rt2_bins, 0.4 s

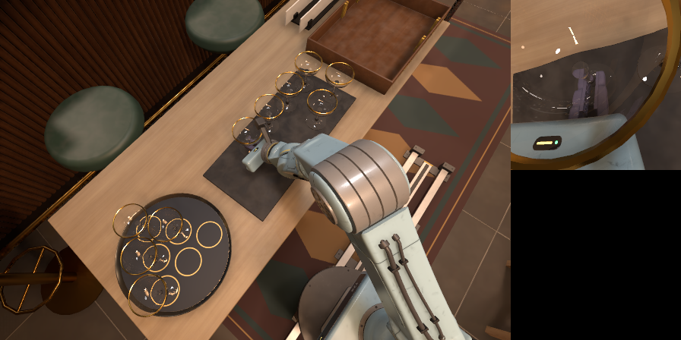R 674 -179 35, 85 -2 -52, -3 -100 0, 9. Base. Camera 393 73 731, 28 -25 -93, -76 -65 -5

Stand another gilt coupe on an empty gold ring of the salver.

0 121 150 160 128 128 132 255 128 128 128
